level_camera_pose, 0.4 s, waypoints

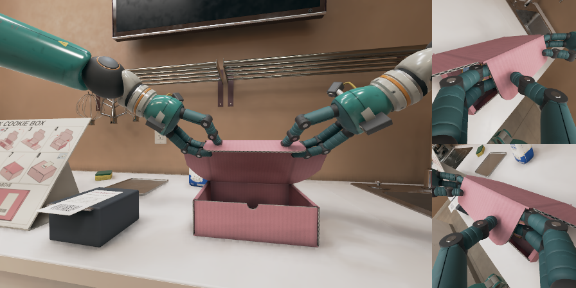R 159 11 324, -69 53 50, 72 44 53, 18, tips 0 -19 145, 12 17 146, -12 15 145. L -10 10 350, 82 53 23, 53 -52 -67, 18, tips 0 17 145, 12 -18 146, -12 -17 146. Base. Head 9 2. Camera 1109, 0 3 100, 100 0 0
R540503331431553550572544553018t500500500i500500500m500500500 L497503338582553523553448433018t500500500i500500500m500500500 B500500500 E500500

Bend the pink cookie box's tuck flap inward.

R540505334431553550569525568020t500499500m500503501 L497504339582552523547461421022t500504501i500498500m500498501
